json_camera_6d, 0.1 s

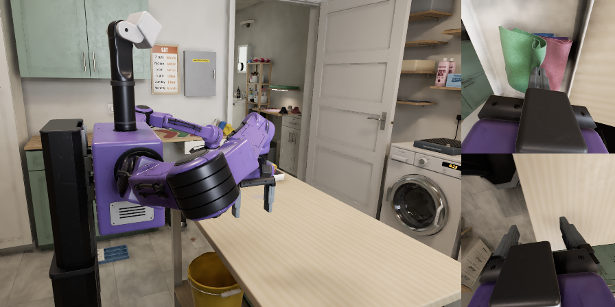R 57 147 835, -3 97 24, 91 -7 40, 85. L -96 92 1502, -8 84 54, 16 54 -82, 1. Base. Camera 1357, 2 -97 -24
{"right": {"position": [0.057, 0.147, 0.835], "rotation": [-0.404, -0.231, 0.885, 0.914, -0.073, 0.399], "gripper": 0.085}, "left": {"position": [-0.096, 0.092, 1.502], "rotation": [0.984, -0.024, 0.177, 0.162, 0.544, -0.823], "gripper": 0.001}, "base": [0.000, 0.000, 0.000]}

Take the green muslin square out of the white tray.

{"right": {"position": [0.057, 0.147, 0.835], "rotation": [-0.404, -0.231, 0.885, 0.914, -0.073, 0.399], "gripper": 0.085}, "left": {"position": [-0.096, 0.076, 1.501], "rotation": [0.980, -0.026, 0.199, 0.184, 0.514, -0.838], "gripper": 0.000}, "base": [0.000, 0.000, 0.000]}
